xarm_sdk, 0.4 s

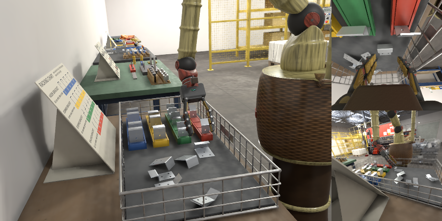R 409 232 96, -29 56 -78, -90 -43 3, 70. Base. Camera 264 1210 500, 26 -91 -31, -97 -25 -6
arm.set_servo_cartesian([408.7, 232.1, 96.1, 177.9, 39.1, -66.1])
arm.set_gripper_position(452)
base.move(0.0, 0.0, 0.0)

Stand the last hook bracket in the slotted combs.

arm.set_servo_cartesian([411.7, 232.6, 95.7, 180.1, 40.0, -65.4])
base.move(-0.2, -0.1, 0.0)
